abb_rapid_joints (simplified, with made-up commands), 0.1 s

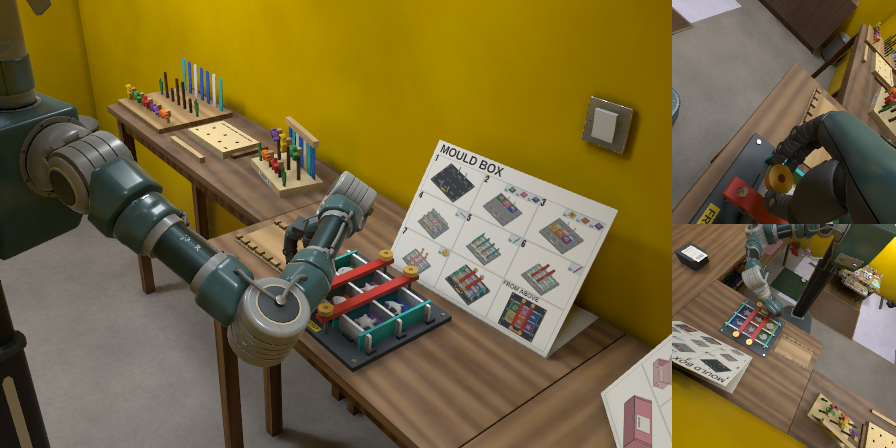R joints 5 64 -4 108 98 -82 -62, 405 -287 100, 0 0 -100, 17 99 0, 21, tips 15 29 124, 24 65 125, 7 65 126, -10 43 56, -22 42 51. Torso joints 704. Base. Camera -448 -974 833, 70 50 -50, 59 -81 2
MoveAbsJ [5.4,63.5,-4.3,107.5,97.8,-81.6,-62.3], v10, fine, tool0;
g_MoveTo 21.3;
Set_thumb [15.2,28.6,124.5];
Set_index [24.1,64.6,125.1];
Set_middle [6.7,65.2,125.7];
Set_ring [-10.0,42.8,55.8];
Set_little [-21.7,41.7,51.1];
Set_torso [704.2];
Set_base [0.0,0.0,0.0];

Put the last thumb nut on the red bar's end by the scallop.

MoveAbsJ [-1.9,66.2,0.9,108.0,101.3,-82.0,-67.7], v300, fine, tool0;
g_MoveTo 6.3;
Set_thumb [17.3,50.6,117.4];
Set_index [22.5,55.8,122.4];
Set_middle [6.0,53.8,121.3];
Set_ring [-10.2,42.5,55.9];
Set_little [-21.1,40.9,51.9];
